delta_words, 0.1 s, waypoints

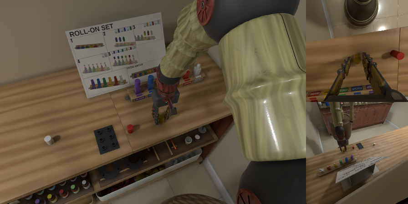R 81 760 453, 0 100 0, -95 0 -30, 38. Base. Camera 796, 5 82 57, 100 -6 0

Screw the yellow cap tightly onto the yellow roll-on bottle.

R right 0 tipaway 0 close 23 B500500500
